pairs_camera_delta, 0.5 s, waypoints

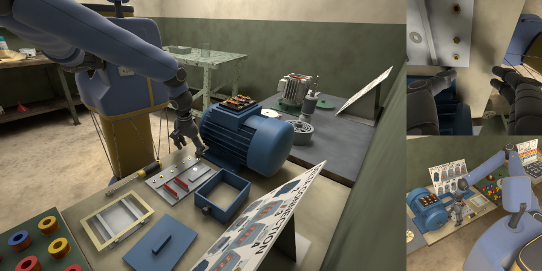R -61 60 890, 6 71 71, -76 -43 49, 75, tips 0 -50 177, 15 48 178, -15 48 178. Camera 534, 2 -86 -51

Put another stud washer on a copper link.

position x=-20 y=-10 z=+18 rotation rx=+0.1 ry=-0.2 rz=+0.3 grip=-1 thumb thumb_x=+0 thumb_y=+1 thumb_z=+0 index index_x=+0 index_y=+0 index_z=+0 middle middle_x=+0 middle_y=+0 middle_z=+0
